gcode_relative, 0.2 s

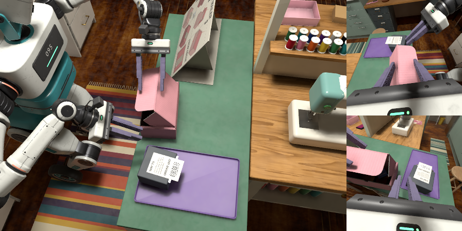R 520 -220 143, 73 15 -67, 18 -98 -2, 22. L 536 -58 196, 9 -70 -70, -99 -12 0, 66. Base. Camera 737 -615 1016, -11 48 -87, 98 18 -2

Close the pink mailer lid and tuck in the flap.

T1 G91 G1 X13.3 Y-12.2 Z-3.8 A-0.5 B7.6 C-2.5 S22.0
T2 G91 G1 X1.1 Y1.8 Z-16.9 A0.0 B-0.1 C0.3 S65.8
